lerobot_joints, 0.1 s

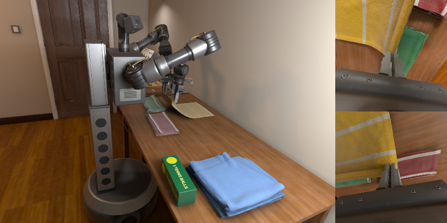R joints 119 15 -110 133 -59 17 29, 354 -109 899, -10 2 -100, -4 -100 -1, 3. L joints 121 13 -111 133 -58 16 -62, 357 102 899, -7 -1 -100, -100 0 7, 6. Torso joints 622. Base. Camera -164 -1191 1353, 36 84 -41, 93 -37 6
{"right_j1.pos": 119.1, "right_j2.pos": 15.5, "right_j3.pos": -110.1, "right_j4.pos": 132.9, "right_j5.pos": -59.1, "right_j6.pos": 17.5, "right_j7.pos": 28.6, "right_grip.pos": 3, "left_j1.pos": 120.6, "left_j2.pos": 13.3, "left_j3.pos": -111.4, "left_j4.pos": 132.6, "left_j5.pos": -57.7, "left_j6.pos": 16.2, "left_j7.pos": -62.3, "left_grip.pos": 5, "t1.pos": 621.8, "forward.pos": 0.0, "left.pos": 0.0, "turn_left.pos": 0.0}

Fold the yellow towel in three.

{"right_j1.pos": 119.1, "right_j2.pos": 15.4, "right_j3.pos": -110.3, "right_j4.pos": 132.9, "right_j5.pos": -59.4, "right_j6.pos": 17.8, "right_j7.pos": 28.5, "right_grip.pos": 1, "left_j1.pos": 120.6, "left_j2.pos": 13.1, "left_j3.pos": -111.6, "left_j4.pos": 132.6, "left_j5.pos": -58.0, "left_j6.pos": 16.5, "left_j7.pos": -62.3, "left_grip.pos": 6, "t1.pos": 621.7, "forward.pos": -0.1, "left.pos": 0.0, "turn_left.pos": 0.0}
